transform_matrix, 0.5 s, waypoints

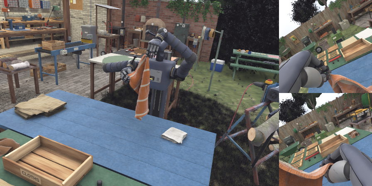R 645 -22 1147, 57 70 -43, 81 -57 13, 0, tips 16 40 124, 21 51 126, 4 47 126, -13 47 122, -28 49 109. L 619 96 1333, 35 -12 -93, -94 -10 -34, 0, tips 14 -45 124, 22 -56 127, 4 -42 123, -12 -47 122, -27 -49 109. Base. Camera 1919 585 1621, -86 -35 -38, -41 91 9
right matrix: 0.155 0.808 0.568 0.645 0.421 -0.574 0.702 -0.022 0.894 0.130 -0.429 1.147; gripper: 0.000; thumb: 0.016 0.040 0.124; index: 0.021 0.051 0.126; middle: 0.004 0.047 0.126; ring: -0.013 0.047 0.122; little: -0.028 0.049 0.109
left matrix: 0.053 -0.936 0.347 0.619 -0.988 -0.100 -0.117 0.096 0.144 -0.337 -0.930 1.333; gripper: 0.000; thumb: 0.014 -0.045 0.124; index: 0.022 -0.056 0.127; middle: 0.004 -0.042 0.123; ring: -0.012 -0.047 0.122; little: -0.027 -0.049 0.109
base: 0.000 0.000 0.000

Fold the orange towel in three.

right matrix: 0.138 0.843 0.519 0.611 0.651 -0.473 0.594 -0.051 0.746 0.256 -0.614 1.187; thumb: 0.021 0.081 0.099; index: 0.018 0.024 0.112; middle: 0.005 0.034 0.118; little: -0.027 0.049 0.109
left matrix: 0.000 -0.951 0.310 0.590 -0.952 -0.095 -0.291 0.106 0.306 -0.295 -0.905 1.332; thumb: 0.021 -0.084 0.099; index: 0.019 -0.026 0.113; middle: 0.005 -0.035 0.119; ring: -0.012 -0.046 0.122
